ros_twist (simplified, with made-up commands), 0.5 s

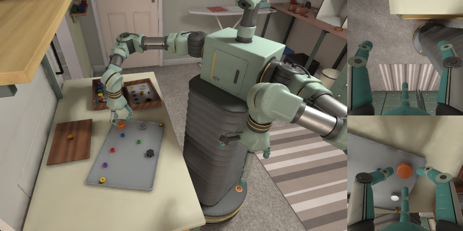R 453 -341 54, 0 0 -100, -88 -47 0, 57, tips 0 -37 147, 32 18 147, -32 18 146. L 363 269 240, 0 0 -100, 0 -100 0, 142, tips 0 82 147, 71 -41 147, -71 -41 147. Base. Camera 802 389 764, -53 -53 -66, -72 69 3

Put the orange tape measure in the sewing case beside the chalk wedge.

right_twist: {linear: {x: 0.000, y: -0.002, z: -0.002}, angular: {x: 0.00, y: 0.00, z: 0.00}}
right_gripper: {position: 0.057}
right_thumb: {thumb_x: 0.000, thumb_y: 0.000, thumb_z: 0.000}
right_index: {index_x: 0.000, index_y: 0.000, index_z: 0.000}
right_middle: {middle_x: 0.000, middle_y: 0.000, middle_z: 0.000}
left_twist: {linear: {x: 0.000, y: 0.000, z: 0.000}, angular: {x: 0.00, y: 0.00, z: 0.00}}
left_gripper: {position: 0.142}
left_thumb: {thumb_x: 0.000, thumb_y: 0.000, thumb_z: 0.000}
left_index: {index_x: 0.000, index_y: 0.000, index_z: 0.000}
left_middle: {middle_x: 0.000, middle_y: 0.000, middle_z: 0.000}
cmd_vel: {linear: {x: 0.000, y: 0.000}, angular: {z: 0.000}}
